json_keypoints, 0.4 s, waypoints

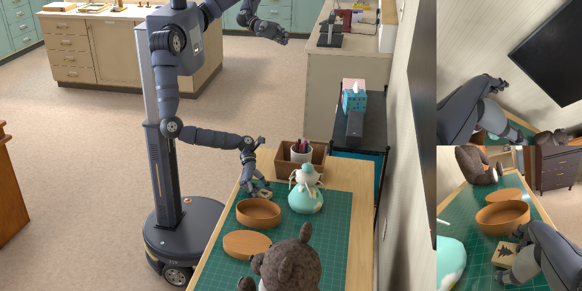R 522 -438 875, 68 -26 -68, -36 -93 0, 46, tips 15 5 125, 15 88 126, 6 44 74, -10 40 66, -22 39 60. L 473 -62 1388, 28 -95 -13, -95 -30 10, 96, tips 15 12 123, 21 -106 124, 4 -106 125, -13 -107 122, -28 -104 102. Camera 810 -1808 1909, -28 82 -50, 95 30 -4
{"right": {"points": [439.5, -406.6, 957.2, 533.5, -407.0, 875.6, 509.8, -468.6, 875.3], "thumb": [15.0, 5.0, 124.5], "index": [15.1, 88.2, 125.7], "middle": [6.1, 43.6, 74.2], "ring": [-9.7, 40.5, 66.2], "little": [-21.5, 39.2, 59.7]}, "left": {"points": [439.5, 52.2, 1403.4, 418.2, -79.0, 1393.9, 528.4, -44.7, 1381.9], "thumb": [15.0, 12.0, 123.1], "index": [21.1, -105.6, 124.2], "middle": [4.0, -106.2, 125.3], "ring": [-12.6, -106.9, 121.5], "little": [-28.1, -104.4, 102.2]}}

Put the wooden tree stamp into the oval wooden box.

{"right": {"points": [439.4, -406.8, 957.5, 527.5, -422.1, 875.8, 515.4, -453.8, 875.6], "thumb": [15.0, 21.2, 124.6], "index": [15.1, 70.9, 125.7], "middle": [6.1, 43.6, 73.6], "ring": [-10.5, 40.5, 66.3], "little": [-21.2, 38.7, 59.1]}, "left": {"points": [439.4, 52.2, 1403.4, 418.2, -79.0, 1393.9, 528.3, -44.7, 1381.8]}}
